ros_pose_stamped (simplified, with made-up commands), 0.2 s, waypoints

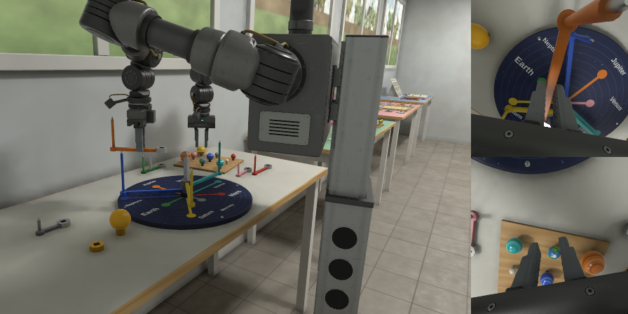R 480 -371 122, 0 0 -100, 93 36 0, 26. L 502 55 201, 0 1 -100, 31 -95 0, 11. Base. Camera -93 995 469, 29 -92 -26, -95 -30 3
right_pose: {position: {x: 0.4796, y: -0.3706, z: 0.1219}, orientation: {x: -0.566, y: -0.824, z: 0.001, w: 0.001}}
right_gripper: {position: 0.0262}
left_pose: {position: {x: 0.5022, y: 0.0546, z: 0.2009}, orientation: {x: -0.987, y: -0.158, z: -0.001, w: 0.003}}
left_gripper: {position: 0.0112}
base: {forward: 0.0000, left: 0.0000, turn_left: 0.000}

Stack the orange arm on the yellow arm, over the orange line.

right_pose: {position: {x: 0.4797, y: -0.3712, z: 0.1216}, orientation: {x: -0.568, y: -0.823, z: 0.003, w: -0.002}}
left_pose: {position: {x: 0.4888, y: -0.0022, z: 0.2209}, orientation: {x: -0.999, y: -0.034, z: 0.000, w: -0.002}}
left_gripper: {position: 0.0002}
